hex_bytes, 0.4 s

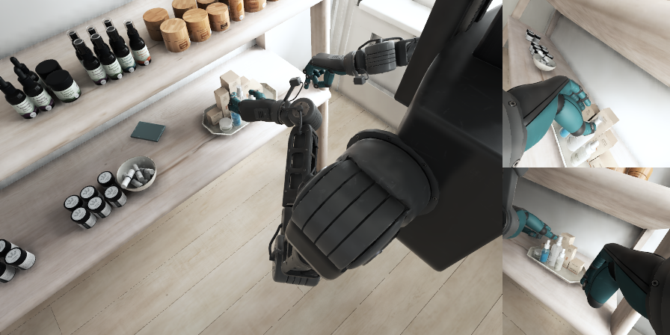R 131 666 732, -43 90 5, -73 -38 57, 0, tips 21 44 80, 17 48 125, 6 43 75, -10 40 66. L -64 645 681, -33 34 88, 94 0 35, 36, tips 15 -21 125, 24 -72 125, 6 -72 125, -10 -40 66. Base. Camera 1258, -5 83 55, 100 6 0

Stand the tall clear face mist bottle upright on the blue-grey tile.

800800800800800800FFF8008008008008008008008008008008008007F57EC9DE8197E97EEA0D800800800800800800800800800800800800800800800
